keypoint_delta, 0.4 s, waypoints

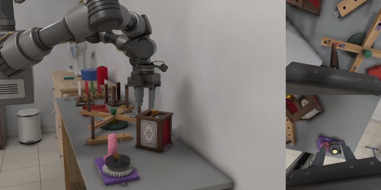R 10 291 1099, 0 100 0, 73 0 -69, 48. L -18 378 1505, 1 100 0, -91 1 41, 15. Base. Camera 541, 0 23 97, 100 0 0

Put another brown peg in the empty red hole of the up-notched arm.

R500500500 L503509507512500493485501506 B500500500
